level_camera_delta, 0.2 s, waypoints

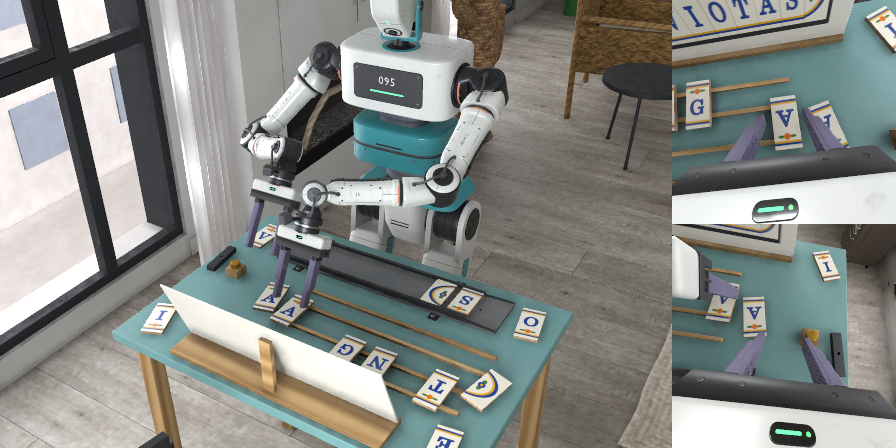R -232 1082 1653, -30 83 -48, -84 0 54, 70. L -151 1115 1476, -26 88 -39, -84 0 55, 70. Base. Camera 1168, -2 52 85, 100 4 0

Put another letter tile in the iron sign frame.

L501517500500501500500 B500500500
